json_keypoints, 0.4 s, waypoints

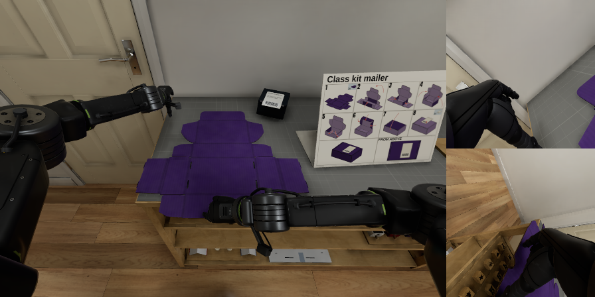R 376 39 7, 46 5 -89, -10 99 0, 60, tips 12 -11 103, 12 88 104, 5 36 62, -8 33 56, -18 32 50. L 769 283 98, 42 4 -91, -90 -9 -42, 60, tips 13 11 103, 13 -88 104, 5 -36 62, -8 -34 55, -18 -33 50. Base. Head 6 46. Camera 134 9 529, 69 7 -72, 11 -99 0
{"right": {"points": [320.5, 33.2, 113.8, 379.9, -1.0, 7.5, 371.5, 78.9, 7.4], "thumb": [12.1, -10.8, 103.1], "index": [12.1, 88.0, 104.1], "middle": [4.9, 36.3, 62.4], "ring": [-8.4, 33.4, 55.7], "little": [-18.2, 32.3, 49.7]}, "left": {"points": [718.5, 278.0, 206.7, 732.6, 279.2, 81.1, 804.7, 286.6, 114.6], "thumb": [12.7, 10.6, 103.2], "index": [12.6, -87.6, 104.3], "middle": [4.9, -36.2, 62.4], "ring": [-8.4, -33.9, 55.5], "little": [-18.1, -32.7, 49.9]}, "base": [0.0, 0.0, 0.000], "head": [0.105, 0.803]}

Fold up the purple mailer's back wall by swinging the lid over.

{"right": {"points": [316.3, 32.6, 108.9, 379.6, -1.1, 4.7, 371.3, 78.4, 4.6], "thumb": [12.5, -10.3, 103.3], "index": [13.2, 89.9, 103.1], "middle": [4.9, 36.3, 62.3], "ring": [-8.4, 33.4, 55.8], "little": [-18.1, 32.3, 49.6]}, "left": {"points": [718.9, 278.1, 206.4, 732.9, 279.4, 80.7, 805.1, 286.8, 114.3], "thumb": [12.6, 10.3, 103.3], "index": [12.5, -89.1, 104.2], "middle": [4.9, -36.2, 62.3], "ring": [-8.4, -34.1, 55.4], "little": [-18.1, -32.7, 49.6]}, "base": [-0.1, -0.2, 0.000]}
